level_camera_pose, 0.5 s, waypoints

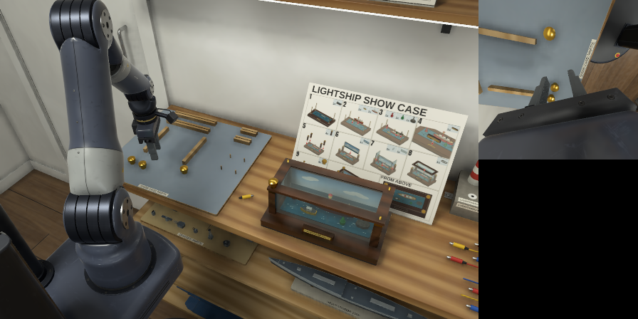R -308 776 947, 1 100 -1, 1 -1 -100, 40. Base. Camera 877, -4 66 75, 100 6 0
R423694487501600499501499400040 B500500500

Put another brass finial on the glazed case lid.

R398702501500600500530500405040
